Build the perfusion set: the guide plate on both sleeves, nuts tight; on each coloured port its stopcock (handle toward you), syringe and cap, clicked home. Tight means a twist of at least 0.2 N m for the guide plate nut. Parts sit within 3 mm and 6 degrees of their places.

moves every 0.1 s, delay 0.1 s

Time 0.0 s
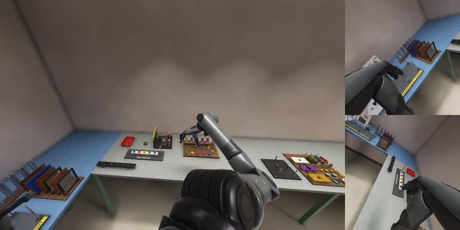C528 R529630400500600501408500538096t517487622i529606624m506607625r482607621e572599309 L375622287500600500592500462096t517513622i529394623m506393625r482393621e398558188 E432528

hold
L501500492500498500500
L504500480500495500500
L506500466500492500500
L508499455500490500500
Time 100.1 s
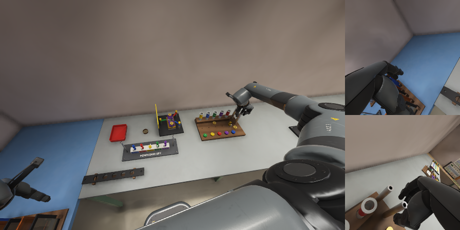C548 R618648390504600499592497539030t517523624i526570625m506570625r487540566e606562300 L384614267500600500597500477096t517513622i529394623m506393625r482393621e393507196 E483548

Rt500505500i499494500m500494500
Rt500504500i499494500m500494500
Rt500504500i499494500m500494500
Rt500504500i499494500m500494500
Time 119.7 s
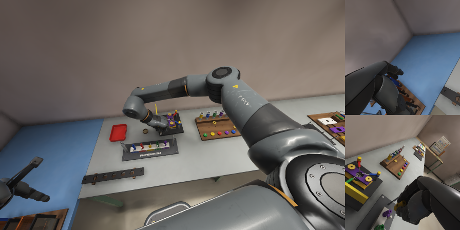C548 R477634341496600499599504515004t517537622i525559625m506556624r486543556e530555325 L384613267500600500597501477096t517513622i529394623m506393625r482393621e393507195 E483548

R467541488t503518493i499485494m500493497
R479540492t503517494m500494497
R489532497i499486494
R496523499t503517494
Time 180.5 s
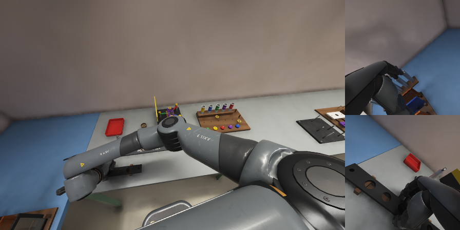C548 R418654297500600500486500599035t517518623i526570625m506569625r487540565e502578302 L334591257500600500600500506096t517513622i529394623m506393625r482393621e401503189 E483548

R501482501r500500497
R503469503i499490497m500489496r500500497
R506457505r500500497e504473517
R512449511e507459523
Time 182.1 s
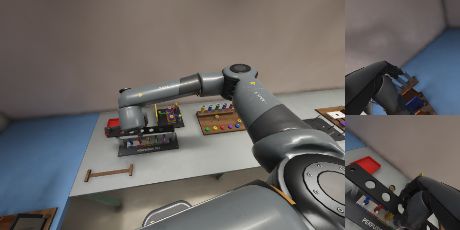C548 R462619336499600500486500599034t517518624i526569625m506569624r487542557e552549328 L334590257500600500600500506096t517513622i529394623m506393625r482393621e400503189 E483548

R503504504
hold
hold
hold
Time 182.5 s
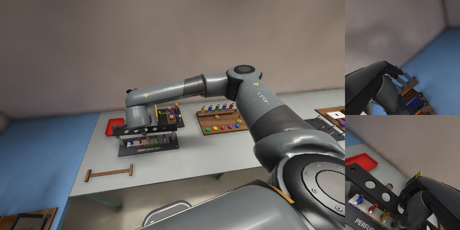C548 R463620338500600500487500599034t517518624i526569625m506569624r487542557e553550328 L334590257500600500600500506096t517513622i529394623m506393625r482393621e401503189 E483548

R499504499500498500500
R497509499500496499500
R498510499500497499500
R499508500
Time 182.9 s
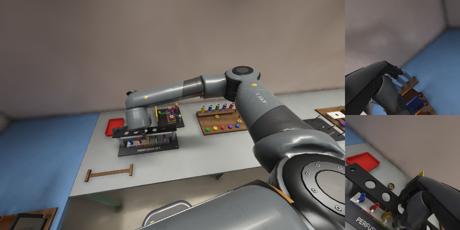C548 R463623338501600500483500599034t517518624i526569625m506569624r487542557e552551328 L334590257500600500600500506096t517513622i529394623m506393625r482393621e401503189 E483548

R500504500
hold
hold
hold
R501502500
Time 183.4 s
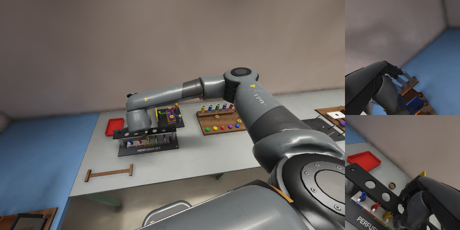C548 R462625338501600500483500599034t517518624i526569625m506569624r487542557e551552328 L334590257500600500600500506096t517513622i529394623m506393625r482393621e401503189 E483548

R501505500
R501506499
R500505499
R500503499
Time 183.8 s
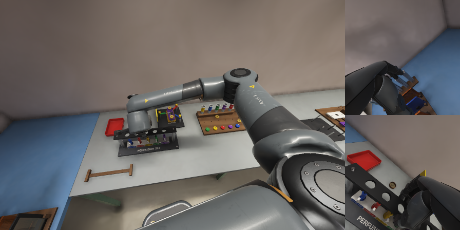C548 R463627338501600500483500599034t517518624i526570625m506569624r487542557e551553328 L334590257500600500600500506096t517513622i529394623m506393625r482393621e401503189 E483548

hold
hold
Rt500511498i500495499m500494498
Rt500499500i500499500m500499500
Ri500501500m500501500
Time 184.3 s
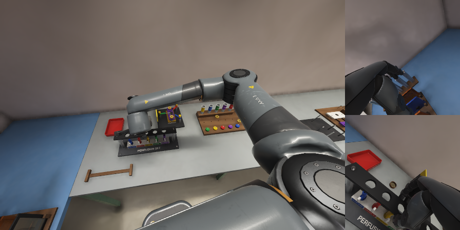C548 R463627338501600500483500599037t517517624i526570625m506570625r487542557e551553328 L334590257500600500600500506096t517513622i529394623m506393625r482393621e401503189 E483548

Rt500499500i500501500m500501500
Rt500498500i500502500m500502500
R501499500t500497500i500503500m500502500
R502490501t500493500i501511500m500511500r500499504
R507480503500503500500t500491500i501513500m500514500r500498506
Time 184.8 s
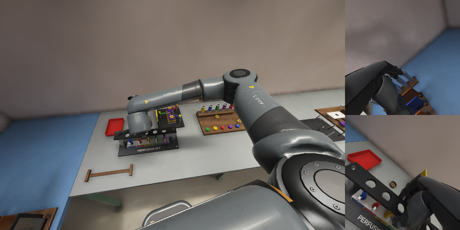C548 R463626338501600500483500599046t517513624i526576625m506575625r487542558e552552328 L334590257500600500600500506096t517513622i529394623m506393625r482393621e401503189 E483548

R520477509500508501500t500495500i501509500m500510500r500498506
R534480515500513501500r500499505
R546485520500518501500r500500504
R553489522501521501500
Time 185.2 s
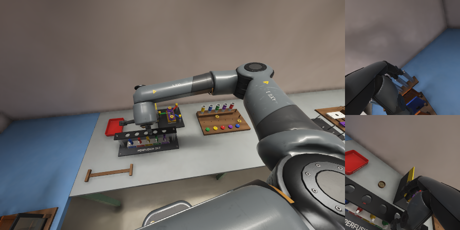C548 R473618343500600500497500600060t517508624i527585625m506585625r487540564e559548328 L334590257500600500600500506096t517513622i529394623m506393625r482393621e401503189 E483548

R556493523501523501500
R556496524501523501500r500500501
R556498524501523501500
R557500524501523500500
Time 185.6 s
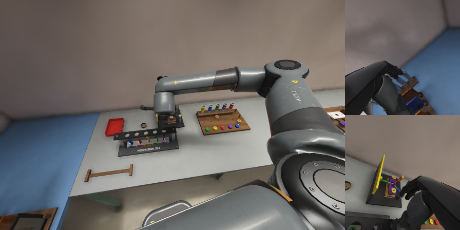C548 R497615353497600502531499595060t517508624i527585625m506585625r487540566e575544323 L334590257500600500600500506096t517513622i529394623m506393625r482393621e401503189 E483548

R557500524501522500500
R556500524501522500500
R555500524501523500500
R555501523501523500500
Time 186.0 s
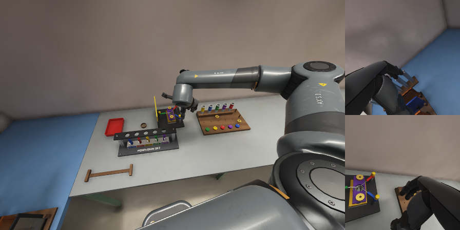C548 R525615365497600504564499577060t517508624i527585625m506585625r487540567e591542315 L334590257500600500600500506096t517513622i529394623m506393625r482393621e401503189 E483548

R556500524502523500500
R556500524502522500500
R556502524502522499500
R556504524502522499500
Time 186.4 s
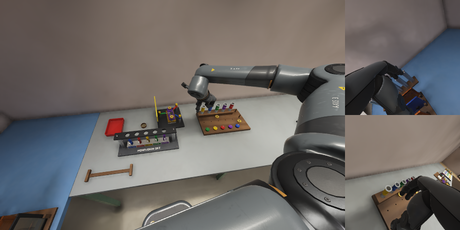C548 R549616376498600508586498551060t517508624i527585625m506585625r487540567e597541310 L334590257500600500600500506096t517513622i529394623m506393625r482393621e401503189 E483548

R554508523502522499500
R550513521502521500500
R543517518502517500500
R534519514501513499500
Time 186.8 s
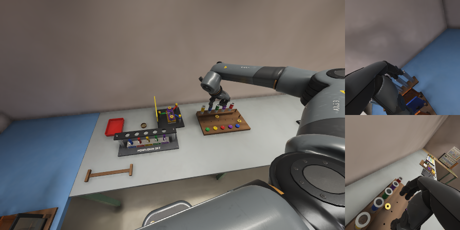C548 R571621385500600510597497523060t517508624i527585625m506585625r487540567e599544309 L334590257500600500600500506096t517513622i529394623m506393625r482393621e401503189 E483548

R521518509501509499500
R511516505501505499500
R504509502
hold
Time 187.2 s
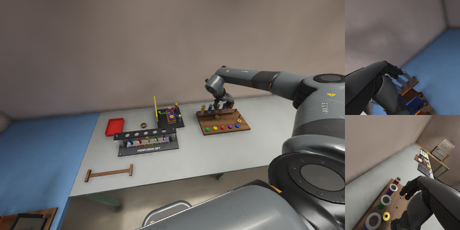C548 R578627388502599510599496514060t517508624i527585625m506585625r487540567e597547310 L334590257500600500600500506096t517513622i529394623m506393625r482393621e401503189 E483548

hold
hold
hold
R500505501t500506500i500496500m500494500
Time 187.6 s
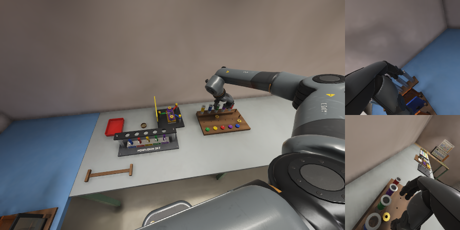C548 R578627388502599510599496514060t517508624i527585625m506585625r487540567e597547310 L334590257500600500600500506096t517513622i529394623m506393625r482393621e401503189 E483548

R500509501t500511500i499490500m500490500
R500508501t500503500i500499500m500498500
R500506501t501510499i500496499m500496499r500500498
R500510500t500502500i500496500m500496500r500501500
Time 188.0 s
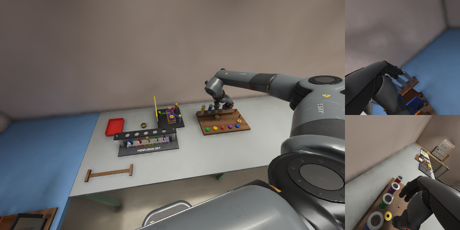C548 R578631388502599510599496514046t517516624i527580625m506579625r487540566e596549311 L334590257500600500600500506096t517513622i529394623m506393625r482393621e401503189 E483548

R500517499t500503500m500496500r500500501
R500527499t500505499i500496499m500496499r500500501
R500533500t500501500i500499500m500499500
R500532500
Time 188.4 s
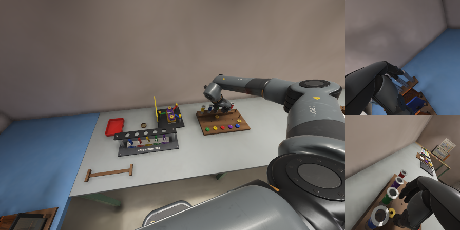C548 R578641388502599510599496514035t517521623i526574624m506573624r487540567e594554313 L334590257500600500600500506096t517513622i529394623m506393625r482393621e401503189 E483548

R501527499
R500522500
R500517500t500499500
R500509500
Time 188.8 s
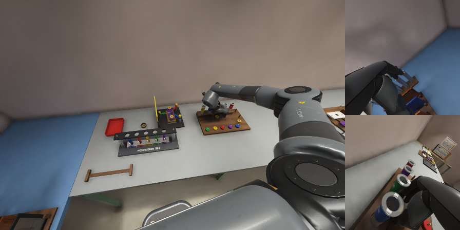C548 R578651388502599510599496514038t517520623i526575625m506574625r487540567e591558314 L334590257500600500600500506096t517513622i529394623m506393625r482393621e401503189 E483548

hold
Ri500500499
hold
Rt500502501i500496500m500497500
Rt500504500m500495500
Rt500505500i500496500m500495500
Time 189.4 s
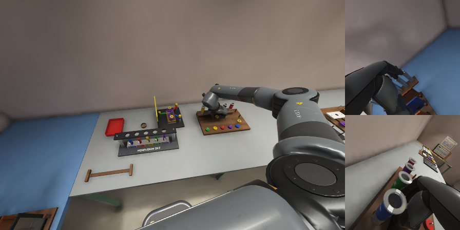C548 R578652388502599511599496514036t517520624i526573625m506572625r487540567e591560314 L334590257500600500600500506096t517513622i529394623m506393625r482393621e401503189 E483548

Rt500506500i500495500m500495500
Ri500495500m500495500
Rt500505500i500495500m500495500
Rt500506500i499495500m500495500
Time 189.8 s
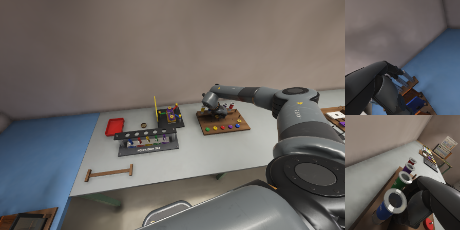C548 R577652388502599511599497514026t517524624i525567625m506566625r487540567e591560314 L334590257500600500600500506096t517513622i529394623m506393625r482393621e401503189 E483548

Rt500506500i499495500m500494500
Rt500507500i499494500m500494500
Rt500504499i500498499m500499499
Rt501513496i500495498m500496497r500500499
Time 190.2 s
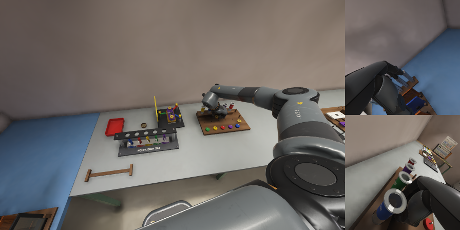C548 R578652388502599511599497514019t517526625i525564625m506561625r487540567e591560315 L334590257500600500600500506096t517513622i529394623m506393625r482393621e401503189 E483548

Rt502523493i499490497m500492496r500500497
R501499500t503529490i499486496m500488495
R500489499i499486495r500500497
R498476499500499500500i499484494r500500497
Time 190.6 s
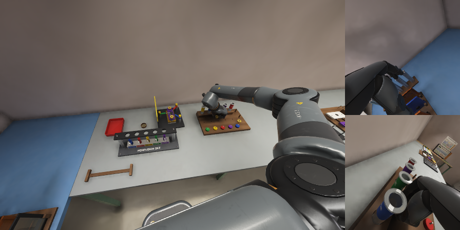C548 R578651388502599510599496514015t516530624i525564625m506559624r487540564e592559314 L334590257500600500600500506096t517513622i529394623m506393625r482393621e401503189 E483548

R494463497500498500500t503519494i499487496m500493497r500500497
R489454494500497500500i499488496r500500497
R480449489500494500500t504520493m500493497r500500497
R471450483499492500500t504523492i499486495m500492496
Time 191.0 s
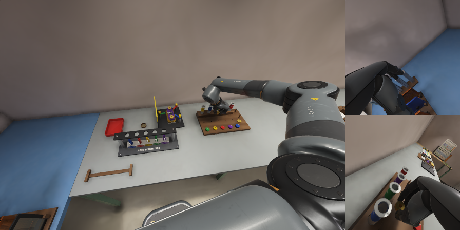C548 R574634386502599511598496518015t516529624i525564625m506559624r487540560e597549311 L334590257500600500600500506096t517513622i529394623m506393625r482393621e401503189 E483548

R463456478499489500500t504525491i499485495m500490496r500501498
R457464474499487500500t504526490i499484494r500501498
R452475471500486500500
R448485469500485500500m500490495r500501499e494493505
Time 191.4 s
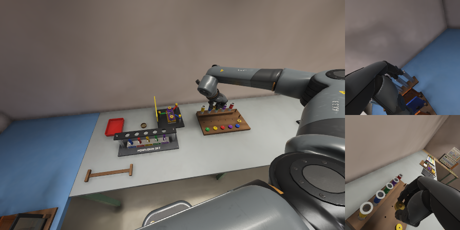C548 R557617376500599511594496535015t516530623i525564625m506559624r487541557e599542309 L334590257500600500600500506096t517513622i529394623m506393625r482393621e401503189 E483548

R446494468499484500500e487497511
R445499468499484500500
R446500468499484501500
R446500467499484501500
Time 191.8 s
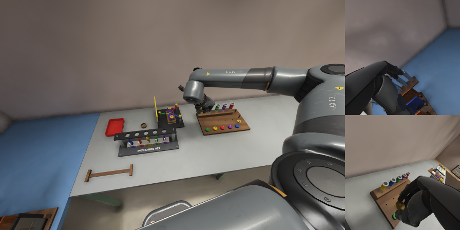C548 R534615362498599511583496556015t516530623i525564625m506559624r487542557e592542314 L334591257500600500600500506096t517513622i529394623m506393625r482393621e400503189 E483548

R447502468500484500500
R449504469500485500500t504523492i499485495m500492496r500501499
R454506473500487500500t503518494i499487496m500494497
R462508478500489501500
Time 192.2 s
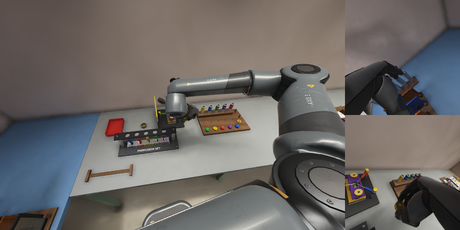C548 R511616348496599510568496573015t517530623i525564625m506559624r486543556e580547322 L334591257500600500600500506096t517513622i529394623m506393625r482393621e400503189 E483548

R473510484499492501500
R484509489499495500500
R493506495
hold
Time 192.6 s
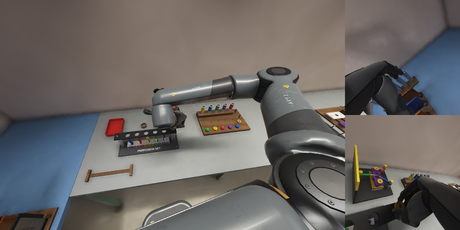C548 R501620341495599509560496580015t517529623i525564625m506559624r486543556e573550324 L334591257500600500600500506096t517513622i529394623m506393625r482393621e401503189 E483548

R501500500500500501500
hold
hold
R500504501501500500500
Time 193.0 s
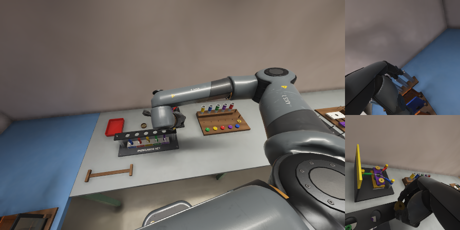C548 R501620341494599509560496580015t517529623i525564625m506559624r486543556e573550324 L334591257500600500600500506096t517513622i529394623m506393625r482393621e400503189 E483548

R500508503501500499500
R501509502
R500507501
hold
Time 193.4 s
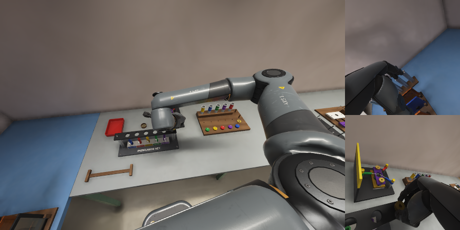C548 R501623342495599510560495580015t517529623i525564625m506559624r486543556e573551324 L334591257500600500600500506096t517513622i529394623m506393625r482393621e401503189 E483548

hold
Rt503521494i499485496m500493498
hold
R500501500500503500500t504524493i499484495m500492497
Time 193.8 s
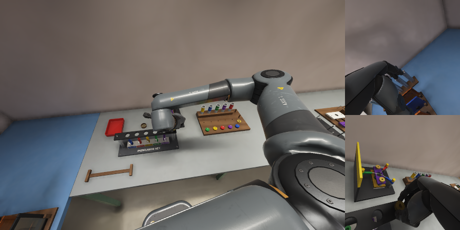C548 R501623342495599510560495580015t517529623i525564625m506559624r486543556e572551324 L334591257500600500600500506096t517513622i529394623m506393625r482393621e400503189 E483548

R500501499500520500500t504526491i499483494m500491496e479496506
R499501499500539500500e460488510
R499501500500547499500e454482509
R499501500500549498500e459482505
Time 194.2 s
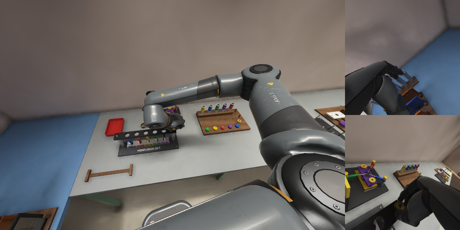C548 R500623342499599511589496545015t516530624i525564625m506558624r486543556e560546328 L334590257500600500600500506096t517513622i529394623m506393625r482393621e401503189 E483548

R499500500501550498500e463480502
R499500501501547499500e469483500
R500500501500530500500
R501500501500511500500e495495499
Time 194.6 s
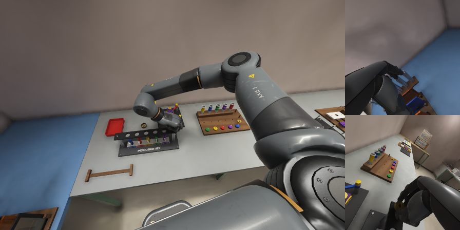C548 R500624342506599509599495484015t516529624i525564625m506558624r486543556e548541328 L334591257500600500600500506096t517513622i529394623m506393625r482393621e401503189 E483548

R501500500
hold
hold
R501499500
